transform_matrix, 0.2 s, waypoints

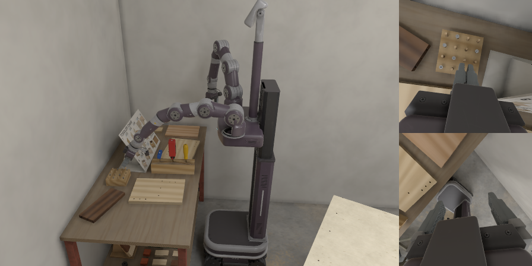R 209 -440 1006, 0 0 -100, -58 -81 0, 94. L 710 178 872, 51 2 -86, 4 -100 0, 6. Base. Camera 122 1761 1908, 7 -89 -45, -100 -8 0
right matrix: 0.813 -0.583 0.004 0.209 -0.583 -0.813 0.000 -0.440 0.003 -0.003 -1.000 1.006; gripper: 0.094
left matrix: 0.861 0.036 0.507 0.710 0.031 -0.999 0.018 0.178 0.507 0.000 -0.862 0.872; gripper: 0.006
base: 0.000 0.000 0.000

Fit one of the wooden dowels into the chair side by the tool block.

right matrix: 0.813 -0.583 0.005 0.209 -0.583 -0.813 0.001 -0.441 0.003 -0.003 -1.000 1.007
left matrix: 0.862 0.027 0.506 0.705 0.023 -1.000 0.014 0.169 0.506 -0.001 -0.862 0.921; gripper: 0.000
